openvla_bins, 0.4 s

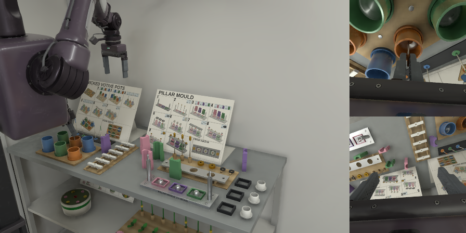R -247 -184 1322, 3 93 36, -75 -22 63, 110. L -507 85 1584, 29 86 42, -25 -35 90, 6. Base. Camera 729, -3 -93 -37

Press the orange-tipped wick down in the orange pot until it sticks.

128 128 128 128 128 128 255 132 151 138 125 124 138 18 128 128 128
